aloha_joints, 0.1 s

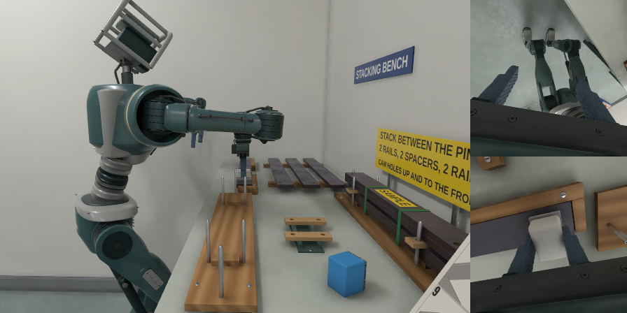R joints 84 36 -87 108 -96 91 109, 427 -116 73, 1 0 -100, -61 -79 0, 39. L joints 115 57 -120 90 -50 89 -161, 431 283 154, -30 -34 -89, -6 -93 37, 86. Torso joints 391. Base. Camera -279 -1074 335, 56 81 -16, 82 -57 -1
[2.008, 0.989, -2.086, 1.564, -0.877, 1.549, -2.805, 0.78, 1.462, 0.622, -1.521, 1.877, -1.668, 1.584, 1.906, 0.35, 0.391, 0.000, 0.000, 0.000]

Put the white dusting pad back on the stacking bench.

[2.008, 0.988, -2.086, 1.563, -0.878, 1.549, -2.805, 0.78, 1.484, 0.666, -1.501, 1.924, -1.635, 1.613, 1.909, 0.26, 0.391, 0.000, 0.000, 0.000]
